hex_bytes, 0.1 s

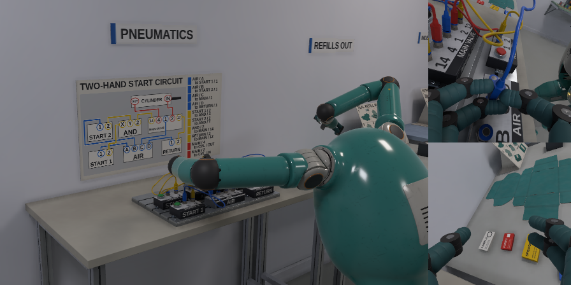R 532 413 2061, 30 42 86, 81 36 -47, 70, tips 0 -44 144, 12 43 146, -12 43 145. L 61 560 1642, 75 44 50, 64 -28 -71, 0, tips 0 8 130, 12 -14 132, -12 2 128. Base. Camera 1489, 0 24 97, 100 -2 0

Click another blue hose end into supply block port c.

80080080080080080072C8008008008008008008008008007FA7FF804800800800FFF8007ED7E78008137EC8008137ED800800800
